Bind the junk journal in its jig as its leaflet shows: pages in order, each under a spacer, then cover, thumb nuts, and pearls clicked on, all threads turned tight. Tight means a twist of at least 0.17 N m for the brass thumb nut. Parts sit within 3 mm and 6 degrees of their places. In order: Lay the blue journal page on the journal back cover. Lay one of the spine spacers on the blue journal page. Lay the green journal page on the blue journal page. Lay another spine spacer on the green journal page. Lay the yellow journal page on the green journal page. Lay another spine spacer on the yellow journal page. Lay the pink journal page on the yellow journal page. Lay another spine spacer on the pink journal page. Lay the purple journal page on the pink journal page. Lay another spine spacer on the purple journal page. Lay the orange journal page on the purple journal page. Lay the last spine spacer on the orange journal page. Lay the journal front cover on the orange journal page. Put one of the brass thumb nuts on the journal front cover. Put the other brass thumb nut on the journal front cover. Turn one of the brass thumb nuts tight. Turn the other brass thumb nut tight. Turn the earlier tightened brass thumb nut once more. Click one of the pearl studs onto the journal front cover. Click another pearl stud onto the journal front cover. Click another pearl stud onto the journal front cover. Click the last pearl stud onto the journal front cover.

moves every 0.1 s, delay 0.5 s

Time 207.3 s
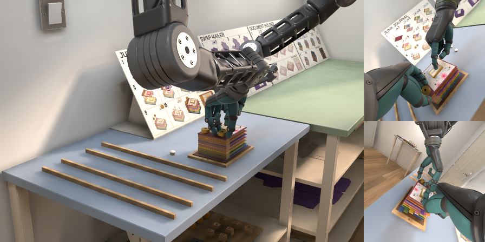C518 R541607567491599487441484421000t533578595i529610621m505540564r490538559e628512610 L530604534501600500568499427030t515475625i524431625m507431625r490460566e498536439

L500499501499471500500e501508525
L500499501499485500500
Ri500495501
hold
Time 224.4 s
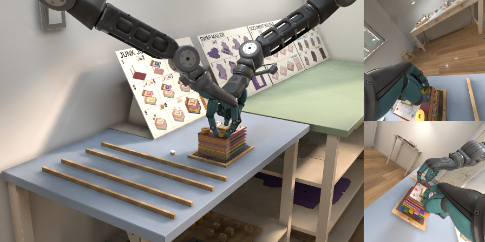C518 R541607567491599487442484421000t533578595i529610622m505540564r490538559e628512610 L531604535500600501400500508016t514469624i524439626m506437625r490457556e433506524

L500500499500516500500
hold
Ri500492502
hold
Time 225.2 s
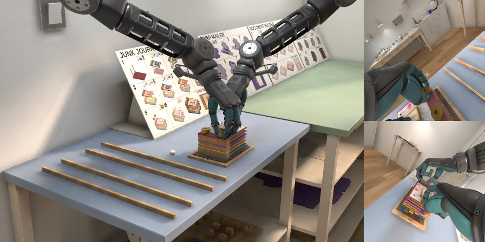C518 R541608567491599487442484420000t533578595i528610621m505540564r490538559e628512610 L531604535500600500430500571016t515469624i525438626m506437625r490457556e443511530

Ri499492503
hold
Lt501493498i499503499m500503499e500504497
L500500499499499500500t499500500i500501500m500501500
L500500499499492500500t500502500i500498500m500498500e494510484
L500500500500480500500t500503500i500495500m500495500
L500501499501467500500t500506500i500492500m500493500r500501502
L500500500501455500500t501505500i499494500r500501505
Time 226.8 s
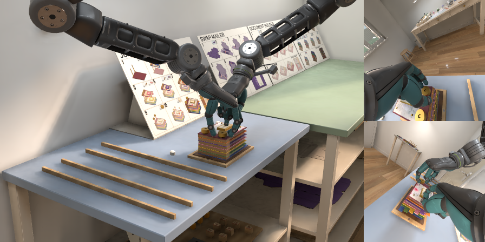C518 R541607567491599487441484421000t533578595i529610621m505540564r490538559e628512610 L530604535500600499400500490031t515476625i524431626m506431625r490459563e432519504

L500500499501448501500
Ri499493502 L501499501501446501500e565511455
L501500500500445501500
L501500501501445502500e570508479
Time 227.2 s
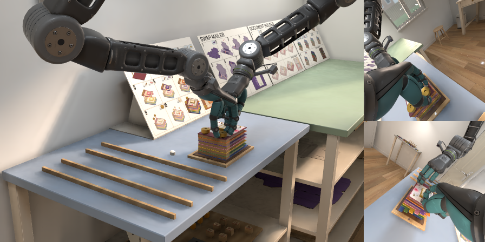C518 R541607567491599486441484421000t533578595i529610622m505540564r490538559e628512610 L530604535501600499429500430030t515475625i523431626m506431625r490460566e439530471

L500501500500445502500
L500500501500445502500
L501500501500445501500e570502507
L501500500500445501500e561502518
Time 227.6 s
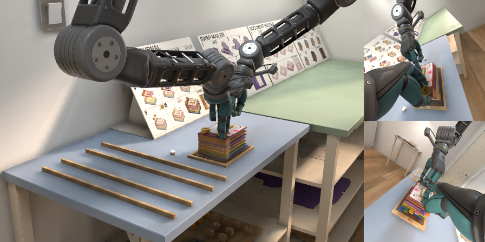C518 R541607567491599486441484421000t533578595i529609621m505540564r490538559e628512610 L530604535501600499495500400030t515475625i523431626m506431625r490460566e461536447

L500500501499445501500
L500499501499446501500
L502500500499446500500e551495531
L501500500499454500500e529501532
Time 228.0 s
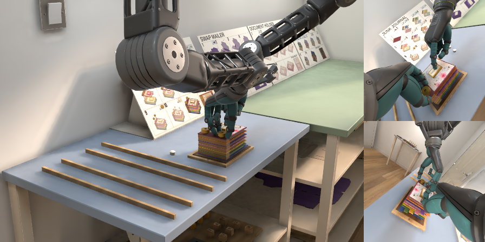C518 R541607567491599486441484421000t533578595i529610621m505540564r490538559e628512610 L530604534501600500566499425030t515475625i523431626m506431625r490460566e489538441

L500500501499465501500e510506529
L500500500499480501500
Ri499493503 L501500500499492500500
hold
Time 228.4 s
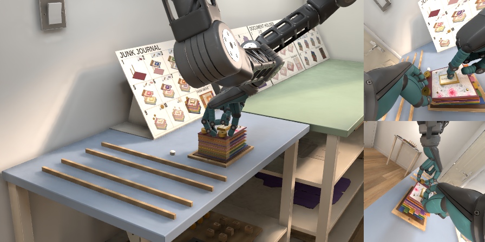C518 R541607567491599487441484421000t533578595i529610621m505540564r490538559e628512610 L530604534501600501600499491030t515475625i523431626m506431625r490460566e514538449

hold
L499500500500501500500t500495500i500505500m500503500e492504501
L499500500500503500500t500494500i500506500m500505500e488505501
L499500500500506500500t500494500i500506500e488505499
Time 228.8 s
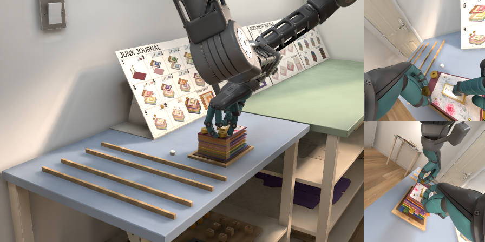C518 R541607567491599487441484421000t533578595i529610621m505540564r490538559e628512610 L530604534500600500594500533030t515475625i523431626m506431625r490460566e521538459

L501500499500509500500t500499500i500506500m500505500
L500500499500518500500i500502499m500505500
L500500499500528500500i500501499m500505500
L500500500500541500500t500493498i500505498m500501499
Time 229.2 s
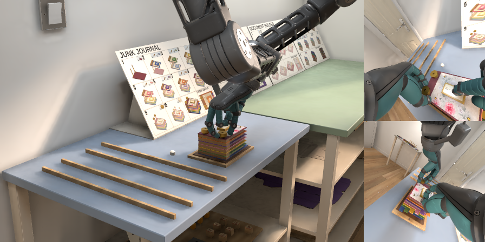C518 R541607567491599487441484421000t533578595i528610621m505540564r490538559e628512610 L530604534500600500595500533025t515473625i523433626m506432625r490460566e521539460

L501500500500549500500t501486496i499509498m500503498r500500498e447506483
Ri500493502 L500500500500554500500t501483495i499510498m500505497r500500497
L500500500500554499500t501485496m500506497
L500500500500554499500i498509497m500506497r500500497e434496492
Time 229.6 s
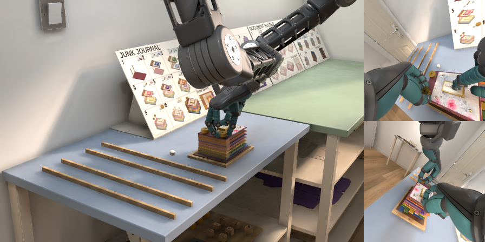C518 R541607567491599487442484421000t533578595i529610622m505540564r490538559e628512610 L530604534500600500599500514020t515472625i524437626m506438626r490460566e516540458

L500500500500555499500t502483495i498510497m500507497r500500497
L500500500500555499500t502482494i497511496m500508497
L500500499500554499500t503480493i498512496r500500497e436487511
L500500500500554499500
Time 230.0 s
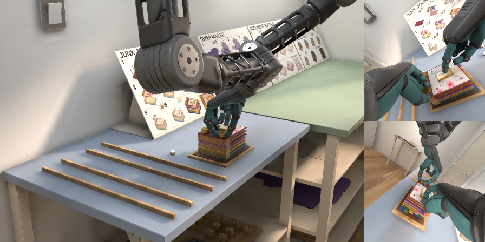C518 R541607567491599487442484421000t533578595i529610622m505540564r490538559e628512610 L530604534499600500585500447016t515469624i525438626m506438625r490460564e496543452

Ri499493502 L500500500500554499500r500499497e440483530
L500500500500554499500i497512496
L500500500500553499500e449478553
L501500500499550499500r500499499
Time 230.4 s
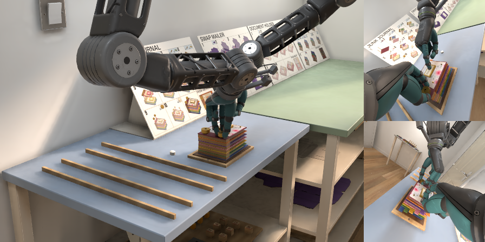C518 R541607567491599487441484421000t533578595i529610621m505540564r490538559e628512610 L530604535500600500524500403015t515469624i524438626m506438625r490460560e470540450

L501500500499547499500
L501500500499546499500
L502499500499546499500t501481494r499499499
L501499499499544500500e497454598
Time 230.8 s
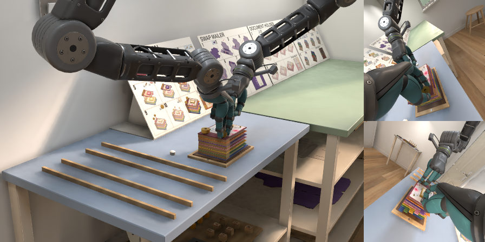C518 R541607567491599487441484421000t533578595i529610621m505540564r490538559e628512610 L530604535499600501450500414015t516468624i525439626m506439625r490459557e446533462

L501499499499540500500
L500500499499536500500e522456579
L499500500499533501500e523474550
L500501499499536501500e517500518
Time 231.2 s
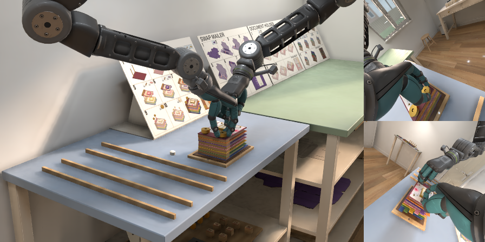C518 R541607567491599487442484421000t533578595i529610621m505540564r490538559e628512610 L530604535500600501407501464015t516469624i524439626m506439625r490458556e431523490

Ri499493503 L500501499499541500500e514520499
L500500498499541499500e515528493
Ri499492503 L500500498499536500500e516526494
Ri499492503 L500500498499527500500e515520496
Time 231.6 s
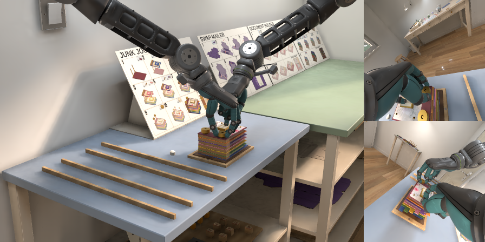C518 R541608567491599487441484421000t533578595i529610621m505540564r490538559e628512610 L531604535500600501402500519015t516469624i524438626m506439625r489457556e434504527

L500500498500514500500
hold
L500500498500501501500t499481493i497513495m500506497
Ri499492503
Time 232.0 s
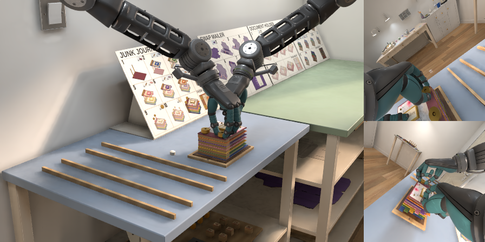C518 R541608567491599487441484421000t533578595i529611621m505540564r490538559e628512610 L531604535501600500426500567015t516469624i524438626m505439625r489457556e441508530

hold
Lt499488497i499508498m501504499
L499500499500499500500t500498500i500501500m500501500e497504494
Ri499493502 L499500499500494500500t501501500i500498500m500498500e493510483
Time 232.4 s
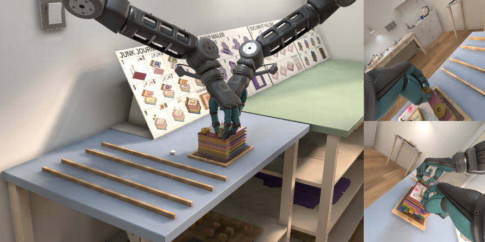C518 R541607567491599487441484421000t533578595i529610621m505540564r490538559e628512610 L531604535501600500439500579015t517469625i524438626m505439625r489457556e445513529

L499500499500482500500t501503500i500496500m500496500e486518465
Ri500493502 L499500499500468500500t500506500i500492500m500493500r500501502
Ri500492502 L499501499500455500500t500506499m501492500r500501505e475512449
L500500501501447500500t499503499i500496499m501495500r501503506
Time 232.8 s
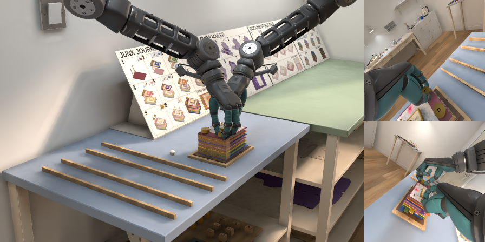C518 R541607567491599487442484421000t533578595i529610622m505540564r490538559e628512610 L531604535500600500439500579016t516470625i524439626m506439625r489457556e445513530

L500500499501443500500i500500499m501499500r501502507
L501499499501443500500t499499500
L502499500500445499500r500500503
L502499500501447499500r500500502
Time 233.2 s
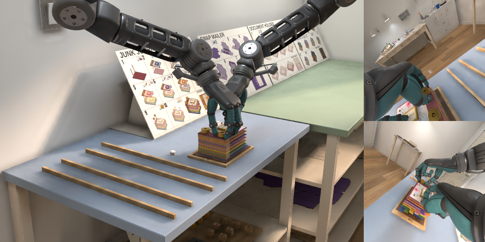C518 R541607567491599487441484421000t533578595i529610621m505540564r490538559e628512610 L531604534500600500418500557027t516474625i524432626m505434625r489457557e440519518

L501500500501449500500
L500500499501450501500
Ri499493503 L500500501501449501500
L500500500501448501500
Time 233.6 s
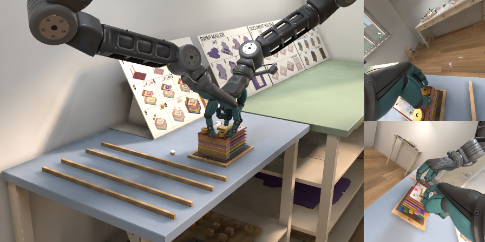C518 R541607567491599487441484421000t533578595i529609621m505540564r490538559e628512610 L530604535499600500402499482030t515476624i524431625m506431625r490460564e433524494

L501500500501447501500e568508451
L500500500501445501500
L500500501501443501500e577503475
L501500500500442501500
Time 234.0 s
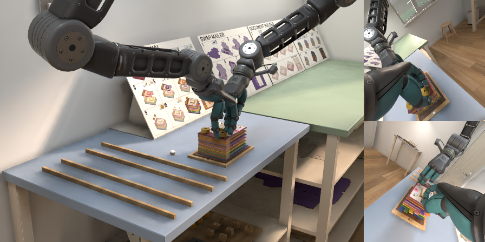C518 R541607567491599487441484421000t533578595i529609621m505540564r490538559e628512610 L530604535501600499438500421030t515476624i524431625m506431625r490460566e445533462

L500499501500442502500e577500500
L500500501500442502500e572500511
L500500501500442501500e564500522
L501500501500442501500
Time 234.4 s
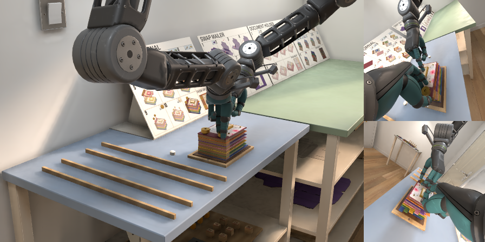C518 R541607567491599486441484421000t533578595i529610622m505540564r490538559e628512610 L530604535501600500509500400030t515476624i524431625m506431625r490460566e471536441

L501499501499442501500e558495534
Ri499493502 L501500500499443501500e539502541
L500500500499450501500e516508540
L499500501499460501500e504510534
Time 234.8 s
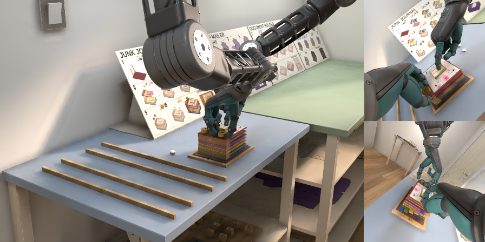C518 R541607567491599487441484421000t533578595i529610622m505540564r490538559e628512610 L530604534501600500578499438030t515476624i524431625m506431625r490460566e501536439

L500499500499475500500e501506522
L501499500499489500500
hold
hold
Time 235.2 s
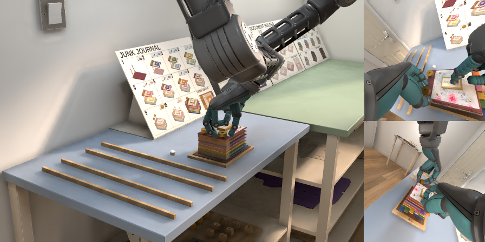C518 R541607567491599487441484421000t533578595i529610621m505540564r490538559e628512610 L530605534500600500599500513030t515476624i524431625m506431625r490460566e522535451

L500500501
L500500501500501499500t500496500i500504500m500504500e495503501
L500501501501503499500e490505501
L500501501501506500500t500496500m500504500e486506500
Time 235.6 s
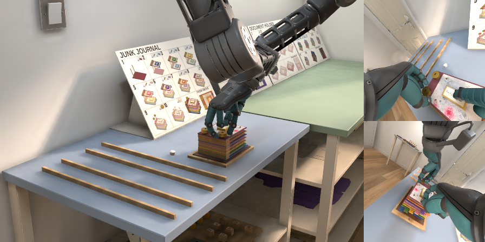C518 R541607567491599487441484421000t533578595i529610621m505540564r490538559e628512610 L530604534500600500591500542030t515476624i524431625m506431625r490460566e523538461

L500500500500509500500t500496500i500504500m500504500
L500500499500517500500m500504500
L500500499500527500500t500501500i500504500m500499500
L500500499500539500500t500499500i499500500m500501500
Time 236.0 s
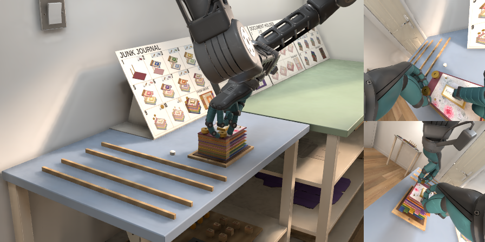C518 R541607567491599487441484421000t533578595i529610621m505540564r490538559e628512610 L530604534501600500591500541026t515474624i524433625m506433625r490460566e523538461

L500500500500547500500t500492498i499503499m500503499r500500499
L500500500500551500500t501486496i499506498m500507497r500500497
L500500500500552500500m500507497
L500500499500552500500t499486496i499506498m499508497r500500497e438499489
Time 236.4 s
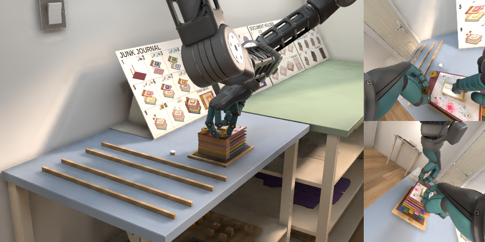C518 R541607567491599487441484421000t533578595i529610621m505540564r490538559e628512610 L530604534500600500597500523020t515471624i524436625m506437625r490460566e517540460

Ri500493503 L499500499500550499500t497485495i499507498r500500497
L499500500500542499500t496483494i499509497m500508497
L500500499500531499500t495483494r500500497
L500500500501517500500r500499497
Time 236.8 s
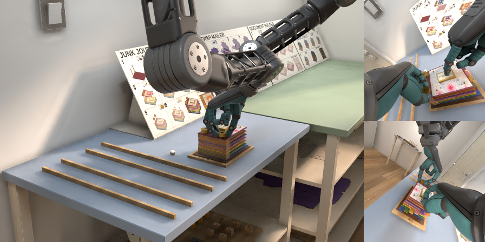C518 R541607567491599487441484421000t533578595i528610621m505540564r490538559e628512610 L530604535500600500591500459017t518469624i524438625m506437625r490460564e500542453

Ri499493502 Lt494484495
Ri499494502 L500500500500501499500
Lt493484494i498508498r500499498
Ri499493502
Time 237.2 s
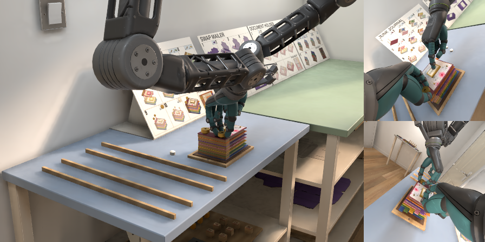C518 R541607567491599487441484421000t533578595i529610622m505540564r490538559e628512610 L530604535500600500548500412015t520468624i524438625m506438625r490460561e477541450

hold
L499500499500502500500t494480493i499509497m500509496r500499499
Ri500493502 L499500499500510501500t495476491i499511496m500511495e486498504
L499500499500517501500t495476490i499512496
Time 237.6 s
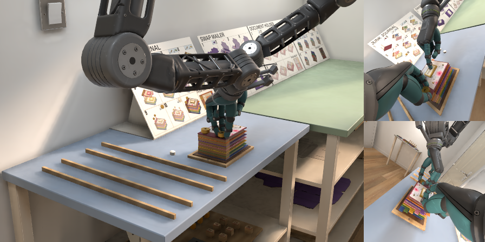C518 R541607567491599487441484421000t533578595i529610621m505540564r490538559e628512610 L530604535500600500539500408015t519468624i524438625m506438625r490459558e472540450

L499500500500514500500m499512495
Li498511496
L499500500500502500500
hold
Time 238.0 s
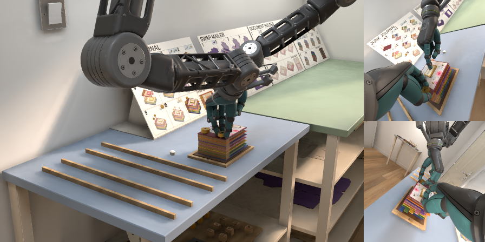C518 R541608567491599487441484421000t533578595i528610621m505540564r490538559e628512610 L530604535500600500537500407015t518468624i523438625m506438625r490458556e472540450

L499500500500502500500
Ri499493503 L499500500500509500500t494476491
L498500500500518500500
L498500500500522500500
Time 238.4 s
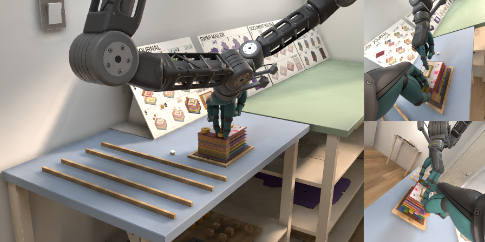C518 R541608567491599487441484421000t533578595i529610621m505540564r490538559e628512610 L530604535500600500523500403015t518468624i524438625m506438625r490457556e466539451

Ri500492503 L498500500500521500500
L498500500500513500500
Lt493476490
hold
